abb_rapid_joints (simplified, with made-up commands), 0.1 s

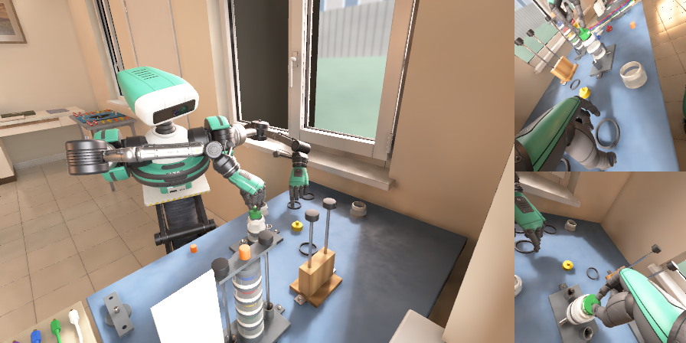R joints 125 5 -96 88 91 -52 34, 489 203 152, -4 3 -100, 58 81 1, 0, tips 16 36 124, 16 59 125, 7 44 67, -10 42 59, -21 41 54. L joints 118 131 -104 126 107 -62 -46, 327 439 27, 0 -1 -100, -82 58 0, 49, tips 15 -3 124, 15 -90 125, 7 -44 74, -10 -40 66, -21 -39 59. Torso joints 126. Base. Camera 1146 -37 583, -85 33 -41, 38 92 -5
T_ROB_R: MoveAbsJ [125.3,5.1,-96.2,88.2,91.0,-52.4,34.4], v10, fine, tool0;
T_ROB_R: g_MoveTo 0.4;
T_ROB_R: Set_thumb [15.6,35.8,123.8];
T_ROB_R: Set_index [15.7,58.7,125.4];
T_ROB_R: Set_middle [6.7,43.9,66.7];
T_ROB_R: Set_ring [-9.8,42.0,59.3];
T_ROB_R: Set_little [-21.1,40.7,53.7];
T_ROB_L: MoveAbsJ [117.8,131.3,-103.7,126.2,106.9,-62.4,-45.7], v10, fine, tool0;
T_ROB_L: g_MoveTo 49.2;
T_ROB_L: Set_thumb [15.0,-2.8,124.1];
T_ROB_L: Set_index [15.2,-90.1,125.3];
T_ROB_L: Set_middle [6.6,-43.8,74.0];
T_ROB_L: Set_ring [-9.8,-40.3,65.7];
T_ROB_L: Set_little [-21.4,-39.3,59.2];
Set_torso [125.6];
Set_base [0.0,0.0,0.0];

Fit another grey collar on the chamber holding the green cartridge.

T_ROB_R: MoveAbsJ [123.9,5.5,-96.8,88.6,90.1,-51.0,34.2], v100, fine, tool0;
T_ROB_R: g_MoveTo 0.0;
T_ROB_R: Set_thumb [16.2,39.5,122.7];
T_ROB_R: Set_index [16.8,55.0,124.2];
T_ROB_R: Set_middle [6.6,44.1,66.2];
T_ROB_R: Set_ring [-9.9,41.9,58.7];
T_ROB_R: Set_little [-20.8,40.8,53.2];
T_ROB_L: MoveAbsJ [118.5,131.6,-106.3,125.9,105.5,-60.9,-46.5], v150, fine, tool0;
T_ROB_L: g_MoveTo 42.6;
T_ROB_L: Set_thumb [15.0,-9.8,124.1];
T_ROB_L: Set_index [15.2,-84.1,125.3];
T_ROB_L: Set_middle [6.6,-43.9,74.1];
T_ROB_L: Set_ring [-9.9,-40.5,65.7];
T_ROB_L: Set_little [-21.3,-39.5,59.1];
Set_torso [124.4];
Set_base [0.0,-0.1,0.0];
